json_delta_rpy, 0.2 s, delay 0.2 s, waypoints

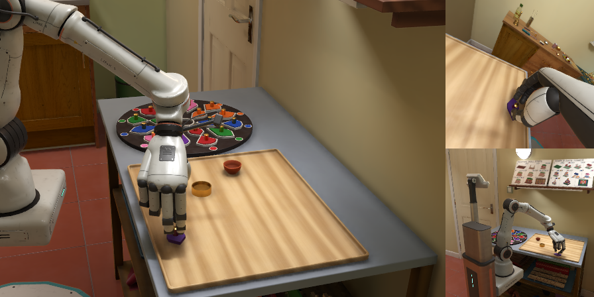R 509 -247 50, 0 0 -100, -9 -100 0, 24, tips 22 44 177, 34 90 178, 9 89 178, -14 57 93, -30 56 84. Base. Camera 508 -1400 789, 8 90 -43, 100 -8 2

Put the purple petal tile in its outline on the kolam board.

{"arm": {"position": {"x": 1.0, "y": 0.0, "z": -12.3}, "rotation": {"roll": 0.0, "pitch": -0.1, "yaw": 0.0}, "grip": 0.07, "thumb": {"thumb_x": -0.4, "thumb_y": 7.8, "thumb_z": 0.0}, "index": {"index_x": 0.0, "index_y": -7.4, "index_z": 0.0}, "middle": {"middle_x": 0.1, "middle_y": -8.1, "middle_z": 0.1}, "ring": {"ring_x": -0.1, "ring_y": 0.1, "ring_z": 0.2}, "little": {"little_x": 0.5, "little_y": 0.0, "little_z": 0.0}}}
